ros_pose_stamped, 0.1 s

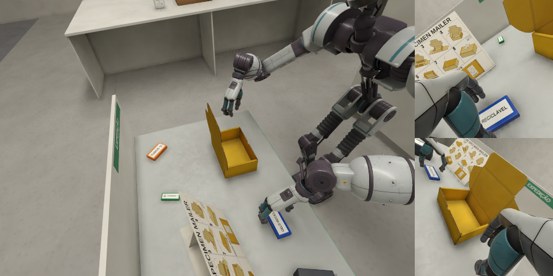R 659 -152 140, 0 0 -100, 86 50 0, 42, tips 21 27 153, 30 89 155, 5 89 154. L 732 405 53, -1 1 -100, -100 6 1, 83, tips 21 -6 153, 30 -109 155, 6 -109 155. Base. Camera 1061 719 904, -19 -68 -71, -94 34 -8
right_pose: {position: {x: 0.6587, y: -0.1517, z: 0.1400}, orientation: {x: -0.499, y: -0.867, z: -0.001, w: 0.001}}
right_gripper: {position: 0.0422}
right_thumb: {thumb_x: 0.0210, thumb_y: 0.0267, thumb_z: 0.1531}
right_index: {index_x: 0.0298, index_y: 0.0893, index_z: 0.1546}
right_middle: {middle_x: 0.0054, middle_y: 0.0893, middle_z: 0.1541}
left_pose: {position: {x: 0.7324, y: 0.4052, z: 0.0530}, orientation: {x: -0.684, y: 0.729, z: 0.005, w: 0.001}}
left_gripper: {position: 0.0831}
left_thumb: {thumb_x: 0.0210, thumb_y: -0.0059, thumb_z: 0.1534}
left_index: {index_x: 0.0298, index_y: -0.1094, index_z: 0.1548}
left_middle: {middle_x: 0.0056, middle_y: -0.1094, middle_z: 0.1545}
base: {forward: 0.0000, left: 0.0000, turn_left: 0.000}

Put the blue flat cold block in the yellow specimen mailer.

right_pose: {position: {x: 0.6592, y: -0.1515, z: 0.1397}, orientation: {x: -0.499, y: -0.867, z: -0.001, w: 0.002}}
right_thumb: {thumb_x: 0.0211, thumb_y: 0.0265, thumb_z: 0.1531}
right_index: {index_x: 0.0298, index_y: 0.0894, index_z: 0.1546}
left_pose: {position: {x: 0.7324, y: 0.4052, z: 0.0240}, orientation: {x: -0.684, y: 0.730, z: 0.004, w: 0.003}}
left_gripper: {position: 0.0828}
left_thumb: {thumb_x: 0.0211, thumb_y: -0.0065, thumb_z: 0.1534}
left_index: {index_x: 0.0298, index_y: -0.1096, index_z: 0.1548}
left_middle: {middle_x: 0.0057, middle_y: -0.1090, middle_z: 0.1546}
base: {forward: 0.0001, left: 0.0001, turn_left: 0.000}
